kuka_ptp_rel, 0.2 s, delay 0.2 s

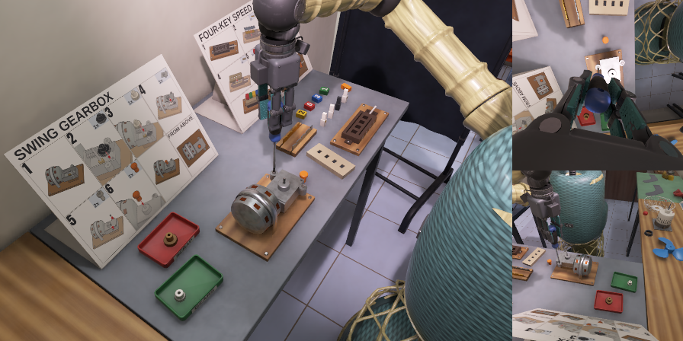R joints 112 22 104 108 -63 -104 -153, 546 81 249, -1 -1 -100, -90 43 0, 31. Torso joints 395. Camera 190 639 761, 41 -56 -72, -81 -59 0

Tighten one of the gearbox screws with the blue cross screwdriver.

PTP_REL {A1 2.97, A2 0.70, A3 -3.54, A4 0.36, A5 1.71, A6 3.14, A7 21.69}
GRIP(0.0)
SET_torso({t1 1.8})
